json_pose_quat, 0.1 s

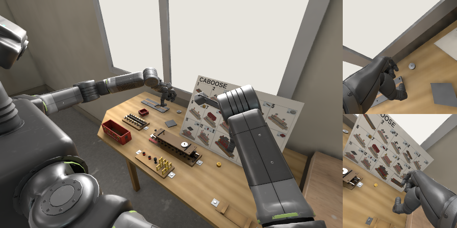R 448 -337 197, 0 0 -100, 100 -1 0, 23, tips 16 20 106, 16 74 107, 6 43 74, -10 40 66, -22 39 60. L 662 130 62, -1 0 -100, -100 0 1, 25, tips 16 -19 106, 16 -74 108, 6 -43 74, -10 -40 66, -21 -39 60. Base. Camera 26 -451 586, 62 55 -56, 65 -76 -3
{"right": {"position": [0.448, -0.337, 0.197], "rotation": [0.001, -0.709, -0.705, -0.002], "gripper": 0.023, "thumb": [0.016, 0.020, 0.106], "index": [0.016, 0.074, 0.107], "middle": [0.006, 0.043, 0.074], "ring": [-0.010, 0.040, 0.066], "little": [-0.022, 0.039, 0.060]}, "left": {"position": [0.662, 0.130, 0.062], "rotation": [0.005, 0.708, -0.707, -0.005], "gripper": 0.025, "thumb": [0.016, -0.019, 0.106], "index": [0.016, -0.074, 0.108], "middle": [0.006, -0.043, 0.074], "ring": [-0.010, -0.040, 0.066], "little": [-0.021, -0.039, 0.060]}, "base": [0.000, 0.000, 0.000]}

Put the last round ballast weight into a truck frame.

{"right": {"position": [0.447, -0.336, 0.197], "gripper": 0.024, "little": [-0.021, 0.039, 0.060]}, "left": {"position": [0.696, 0.100, 0.043], "rotation": [0.002, 0.708, -0.706, -0.001], "middle": [0.006, -0.043, 0.073], "ring": [-0.010, -0.040, 0.067], "little": [-0.021, -0.039, 0.059]}}
